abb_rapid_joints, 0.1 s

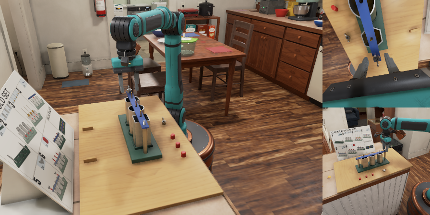R joints 21 0 88 1 92 144, 619 -214 154, -1 1 -100, 25 -97 -1, 46. Base. Camera 1549 -106 537, -89 1 -45, 2 100 -1
MoveAbsJ [21.2,0.5,88.0,0.5,91.9,144.2], vmax, fine, tool0;
g_MoveTo 46.0;
Set_base [0.0,0.0,0.0];

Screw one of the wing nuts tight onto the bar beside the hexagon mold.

MoveAbsJ [21.1,0.4,88.1,0.4,91.8,108.7], vmax, fine, tool0;
Set_base [0.2,0.0,0.0];
